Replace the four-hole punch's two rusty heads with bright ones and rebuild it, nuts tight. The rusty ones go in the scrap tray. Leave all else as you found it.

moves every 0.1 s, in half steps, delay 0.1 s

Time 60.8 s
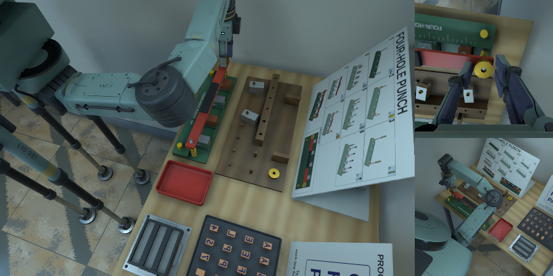C559 R505646415500600500540500592037e474593330

R500500500500616500500
R500500500500616500500e494486501
R500500500500616500500e497494498
R500500500502616501500e497492501
R500498500500618500500e501502498
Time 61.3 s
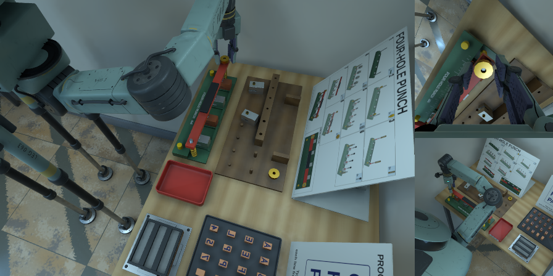C559 R505646415500600500598500522037e472590331

R498500499500618500500
R500502500500616500500e501504498
R500500500500616500500e500502500
R500500500500616500500e497494501
R500500500500614500500e500502500
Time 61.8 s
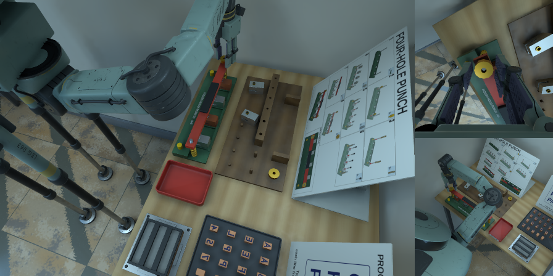C559 R505646415500600500566500424037e472589331

R500500500500614500500
R500500500500616500500e503508499
R500498500500616500500e503506499
R500500500500614500500e500498500
R500500500500616500500e500500500
